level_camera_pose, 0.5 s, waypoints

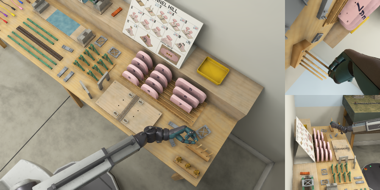R 268 1274 231, 79 -1 -61, 61 1 79, 1, tips 16 44 121, 21 60 122, 3 60 124, -9 31 79, -18 32 70. Base. Camera 1386, 0 93 36, 100 0 0
R567818308579499439561501579001t500500500i500500500m500500500r500500500l500500500 B500500500

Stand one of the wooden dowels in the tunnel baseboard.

R567811308579499439561500579000t502513494i500495499m501493497r500500499l501500500
